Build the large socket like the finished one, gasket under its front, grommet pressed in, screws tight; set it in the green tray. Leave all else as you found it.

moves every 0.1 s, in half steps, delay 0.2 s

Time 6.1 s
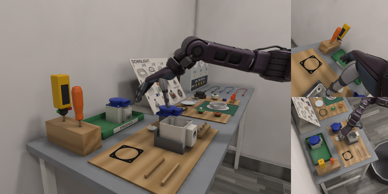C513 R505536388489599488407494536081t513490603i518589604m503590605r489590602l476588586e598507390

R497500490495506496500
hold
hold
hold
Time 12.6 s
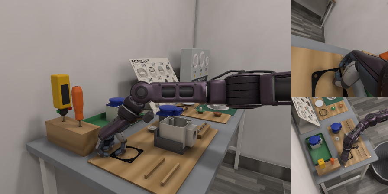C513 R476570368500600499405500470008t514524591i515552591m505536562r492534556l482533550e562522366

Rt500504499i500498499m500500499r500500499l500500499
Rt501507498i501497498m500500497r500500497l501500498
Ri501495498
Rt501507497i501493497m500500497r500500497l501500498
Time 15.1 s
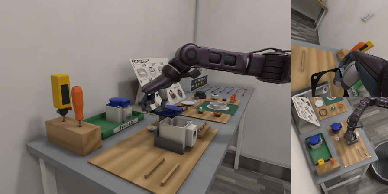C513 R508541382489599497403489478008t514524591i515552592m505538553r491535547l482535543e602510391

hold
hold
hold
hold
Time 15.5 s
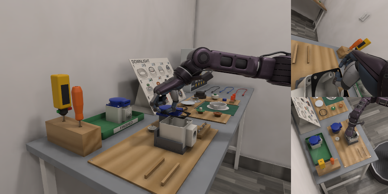C513 R513542384488599497403488478008t514524591i515552592m505538553r491535547l482535543e606511391

R501514498497506501500
R500528496497510503500
R501530498
R501522498
R503510499
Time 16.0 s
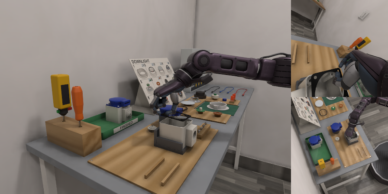C513 R513546384487599496402486483008t514524591i515552592m505538553r491535547l482535543e607513391

R505504498
R503502497499500497500
R501504496500500494500
R499506497501500492500
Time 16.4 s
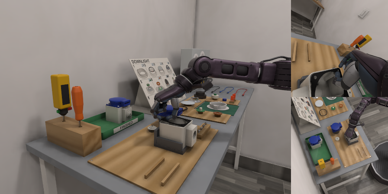C513 R513548384487599496402486483008t514524591i515552592m505538553r491535547l482535543e607514391

R497506497503500493500
R497504497
R499502497
R499500497501500498500
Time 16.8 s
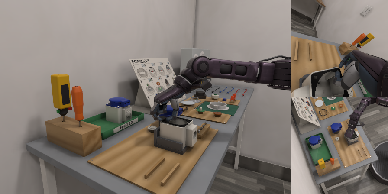C513 R513549384491600496402491483008t514524591i515552592m505538553r491535547l482535543e605513391

hold
R499500497
hold
hold
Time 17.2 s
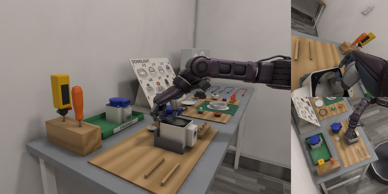C513 R513550384492600497402492483008t514524591i515552592m505538553r491535547l482535543e605513391

hold
Rt499504498i501494497r500501500
Rt500501499i501498499
Rt500499500i500501500r500499500
Rt500496500i500503500r500499500
Rt499494501i499506500
Rt500496500i499507500m500499504r500500503l500500502
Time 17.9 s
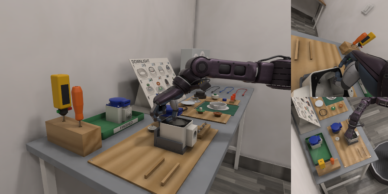C513 R513550384492600497402492483009t514524590i515552592m505538553r491535547l482535543e605513391

Rm500499506r500499503l500499502
Rm500499506r500499506l501498505
Rm500500505l500499503
hold
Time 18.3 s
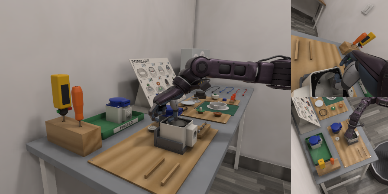C513 R513550384492600497402492483016t514519591i514559592m505536558r492534550l482534545e605513391

Rm500500502r500500502l500500501
Rm500500501
Rl501500501
Rl500500501
R500484500l500500501
R501458503502500501500l500500501
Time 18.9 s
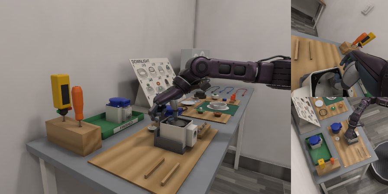C513 R513550384492600497402492483017t514519590i514560592m505536562r492533555l482533548e605513391

R506446513510496502500
R514454529520492504500
R520472547527488507500l501500501
R525486557531484508500e530486505
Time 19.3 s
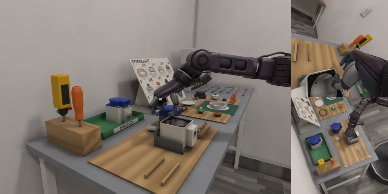C513 R514542386492600501402492481017t514519590i514560592m505536562r492533555l482533549e606509391

R526492560534484507500
R527494558534484507500
R527494558534484507500
R527494558534484507500
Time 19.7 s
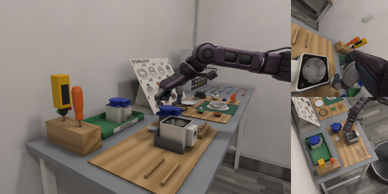C513 R519539398486597521405493469017t514519590i514560592m505536562r492533555l482533550e613507392

R526494560534484507500
R525496557532484506500
R521502549527488507500
R516508536522490504500
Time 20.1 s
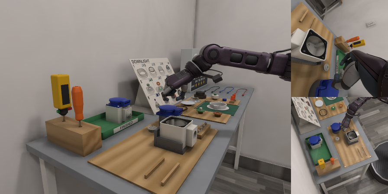C513 R524538411478589540410497457017t514519590i514560592m505536562r492533555l482533550e618509392

R509510521514494503500
R503506508
hold
hold
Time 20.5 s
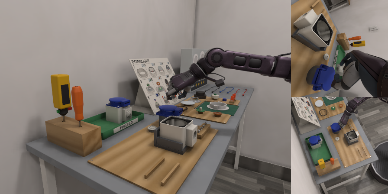C513 R527540418472582550412500452017t514519590i514560592m505536562r492533555l482533550e621511392

hold
hold
hold
R500498496
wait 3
Rt500500501i500501502m500500501
Rt500496507i499507508m500501510r500499504l500499501
Rt500485513i501518513m499508527r499502523l501497511
Rt501477512i502523510m498532539r498524543l499507531
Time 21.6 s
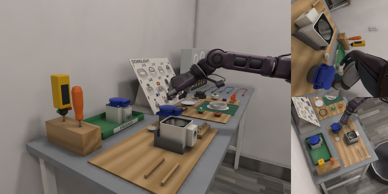C513 R527540418472582550412500452017t514519591i514561593m505536563r492533555l482533550e621511392

Rt498476505i504518504m499550531r498547541l495535538
Rm500537515r499553521l492553523
Ri502504499m500522501r500530504l495543505
Rm500510499r500515498l499523494
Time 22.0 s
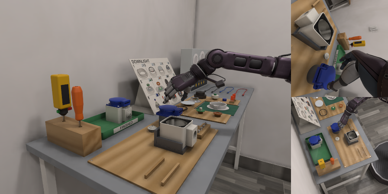C513 R527540418472582550412500452075t514493604i516586605m503575606r490566603l479552590e621511392

Rl500509496
hold
R496510505l500503498
R488532519503498499500
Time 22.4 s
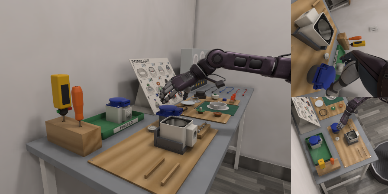C513 R527540418472582550412500452081t512490603i518589604m504589606r490589603l476586587e621511392

R483546528m500499500
R483544526
R487536521
R488532519
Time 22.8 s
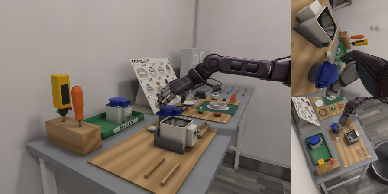C513 R524546422472582550413501451081t512490603i518589604m504589606r490590602l477585587e618515392

R490524513
hold
R498502499
hold
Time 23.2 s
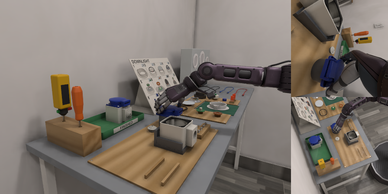C513 R522552426472582550413501451081t512490603i518589604m504589606r490590602l477585587e615517392

hold
Rt500504501i500495501m500496500r500495500l500495503
hold
Rt500507501i500494501m500496500
Rt500507501i500495500m500496500r500496500l500497501
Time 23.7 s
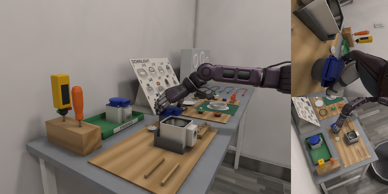C513 R522552426472582551413501451081t512492604i518585605m504586606r490586603l477581589e615517392

Rt500506500i500495500m500496500r500496500
Rt500499500i500496500m500496500r500496500l500495502
Ri500501500m500496500r500496500l500491501
Rm500495500r500496500l500492501
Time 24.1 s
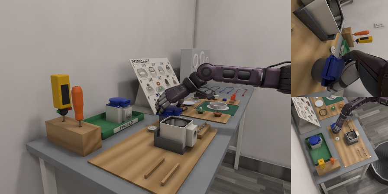C513 R522552426472582550413501451071t513497604i518580605m504581605r490581602l477577591e615517392

Rm500495500r500496500
Rt500502500i500499500m499500500r500496500
Rt500514502i500493501m500499500l500507500
Rt501527501i500487501m500495499r500498500
